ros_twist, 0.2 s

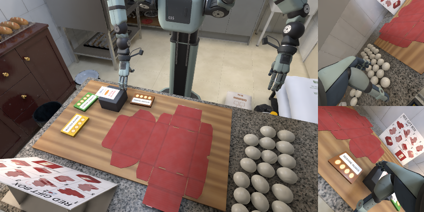R 479 -160 871, -16 8 -98, 98 11 -15, 81, tips 13 -31 89, 18 110 90, 3 110 91, -11 111 88. L 415 507 1002, 0 0 -100, -100 0 0, 81, tips 13 10 103, 18 -89 104, 3 -89 105, -11 -90 102. Base. Camera 1136 273 1514, -62 -25 -75, -35 94 -2

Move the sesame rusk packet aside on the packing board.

right_twist: {linear: {x: 0.010, y: 0.140, z: 0.002}, angular: {x: 0.08, y: -0.09, z: 0.04}}
right_gripper: {position: 0.081}
right_thumb: {thumb_x: 0.000, thumb_y: 0.000, thumb_z: 0.000}
right_index: {index_x: 0.000, index_y: 0.000, index_z: 0.000}
right_middle: {middle_x: 0.000, middle_y: 0.000, middle_z: 0.000}
right_ring: {ring_x: 0.000, ring_y: 0.000, ring_z: 0.000}
left_twist: {linear: {x: 0.000, y: 0.000, z: 0.000}, angular: {x: 0.00, y: 0.00, z: 0.00}}
left_gripper: {position: 0.081}
left_thumb: {thumb_x: 0.000, thumb_y: 0.000, thumb_z: 0.000}
left_index: {index_x: 0.000, index_y: 0.000, index_z: 0.000}
left_middle: {middle_x: 0.000, middle_y: 0.000, middle_z: 0.000}
left_ring: {ring_x: 0.000, ring_y: 0.000, ring_z: 0.000}
cmd_vel: {linear: {x: 0.000, y: 0.000}, angular: {z: 0.00}}
